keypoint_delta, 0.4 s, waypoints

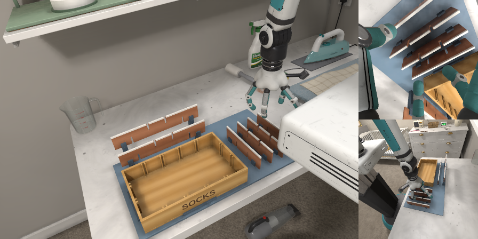R 243 532 716, 1 100 0, -90 1 -44, 85, tips 0 -57 147, 113 -36 129, 28 38 147, -28 38 147, -113 -36 129. Camera 712, -8 61 79, 99 13 0

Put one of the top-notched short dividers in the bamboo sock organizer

R498504498467500484527498515t500517500i500500500m489484500r511484500l500500500
